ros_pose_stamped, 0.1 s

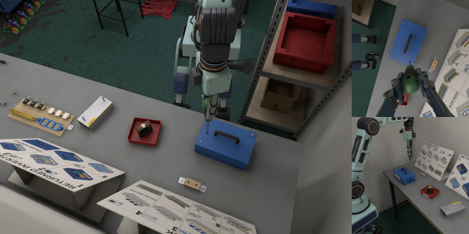R 573 58 292, 1 1 -100, 93 38 1, 30. Base. Camera 976 63 875, -52 -14 -84, -18 98 -5
pose: {position: {x: 0.5729, y: 0.0583, z: 0.2921}, orientation: {x: 0.558, y: 0.830, z: 0.005, w: 0.001}}
gripper: {position: 0.0304}
base: {forward: 0.0000, left: 0.0000, turn_left: 0.000}

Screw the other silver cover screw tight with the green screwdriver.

pose: {position: {x: 0.5679, y: 0.0753, z: 0.2965}, orientation: {x: 0.359, y: 0.933, z: 0.005, w: 0.000}}
gripper: {position: 0.0000}
base: {forward: -0.0001, left: -0.0002, turn_left: 0.000}
